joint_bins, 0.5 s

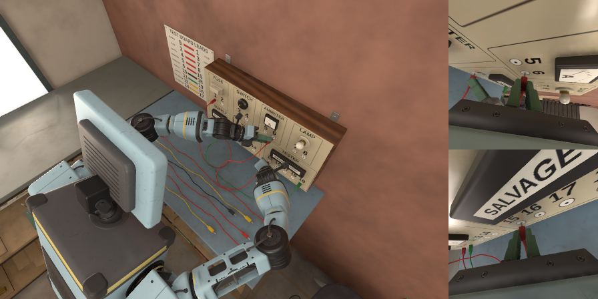R joints 124 29 -121 77 -100 21 -105, 720 -134 102, 65 39 -66, 1 -86 -50, 12. L joints 119 7 -91 63 74 -26 92, 719 -112 274, 65 -66 -38, -1 -50 86, 12. Torso joints 434. Base. Camera 114 -419 1099, 44 40 -81, 68 -74 0

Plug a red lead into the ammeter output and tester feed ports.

122 123 133 112 151 129 101 0 124 120 133 108 148 128 100 0 128 128 128 128
